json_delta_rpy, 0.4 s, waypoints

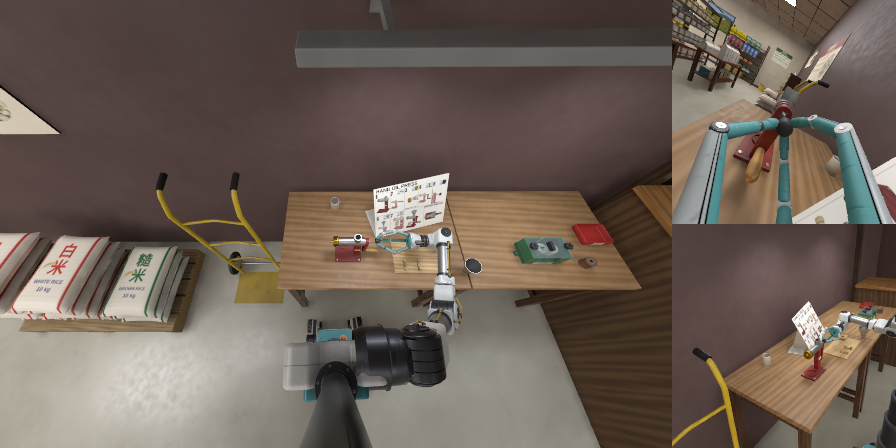R 496 -235 158, 4 100 0, 100 -4 0, 18, tips 0 -15 198, 14 9 199, -13 8 199. Base. Camera 44 -13 1165, 48 -2 -87, -4 -100 -1

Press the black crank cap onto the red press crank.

{"arm": {"position": {"x": -4.3, "y": 22.9, "z": 5.6}, "rotation": {"roll": -0.4, "pitch": 0.1, "yaw": -1.5}, "grip": 0.18, "thumb": {"thumb_x": 0.0, "thumb_y": 26.1, "thumb_z": -10.1}, "index": {"index_x": -38.5, "index_y": -21.6, "index_z": -20.9}, "middle": {"middle_x": 36.9, "middle_y": -22.8, "middle_z": -20.6}}, "base": {"forward": 0.0, "left": -0.1, "turn_left": 0.0}}
